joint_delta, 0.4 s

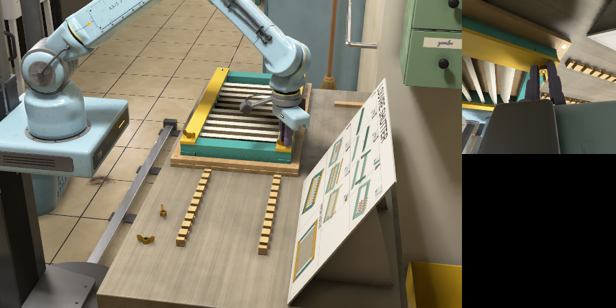R joints -4 47 -20 83 2 62 -71, 651 -81 76, 1 0 -100, 54 -84 0, 12. Torso joints 512. Base. Camera 752 -1459 773, -14 87 -47, 99 16 0

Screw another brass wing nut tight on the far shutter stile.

R438527386491586539834488 B500500500
